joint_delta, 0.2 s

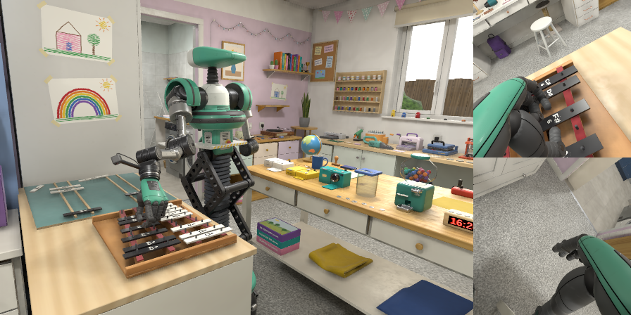R joints -15 8 0 138 0 -97 0, 316 -242 64, -24 -14 -96, 97 1 -24, 96, tips 15 -12 123, 21 106 124, 4 106 125, -13 107 122, -28 104 102. L joints -34 19 124 64 2 -65 54, -415 703 64, 6 25 -97, 97 -23 0, 16, tips 17 -25 107, 17 -69 108, 7 -43 74, -10 -40 66, -22 -39 60. Torso joints 322. Base. Camera -1146 1140 442, 64 -74 -20, -75 -66 3

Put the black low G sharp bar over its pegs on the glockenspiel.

R501500500499500500500500t500500500 L543483468606472424529500t500500500i500501500m500500500r500500500l500500500 B500500500
